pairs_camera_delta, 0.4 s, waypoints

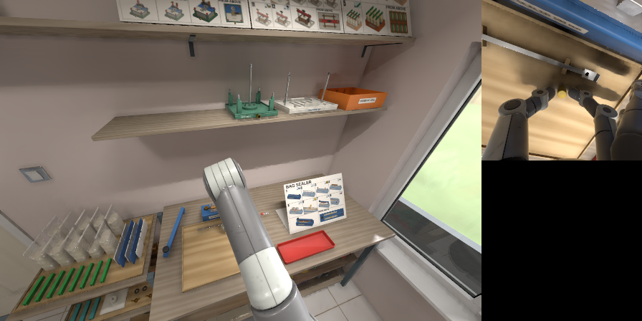R -45 398 971, 2 83 55, 83 -33 46, 23, tips 0 -24 176, 30 123 158, 0 22 178, -30 123 159. Base. Camera 886, 0 -85 -53

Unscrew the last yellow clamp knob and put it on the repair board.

position x=+0 y=-17 z=-10 grip=-1 thumb thumb_x=+0 thumb_y=+0 thumb_z=+0 index index_x=+0 index_y=+1 index_z=-1 middle middle_x=+0 middle_y=+0 middle_z=+0 ring ring_x=+0 ring_y=+1 ring_z=-1 | base forward=+0 left=+0 turn_left=+0.0
